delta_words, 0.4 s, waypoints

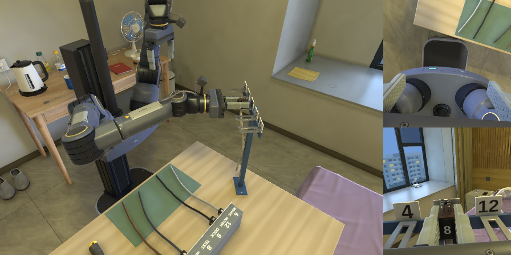R 175 420 674, 100 0 2, 2 -1 -100, 17. L -112 347 858, 0 100 0, -49 0 -87, 110. Base. Camera 858, 0 61 79, 100 0 0

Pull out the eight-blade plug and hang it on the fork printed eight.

R down 2 tipaway 0 close 17 L right 0 tipaway 0 B500500500
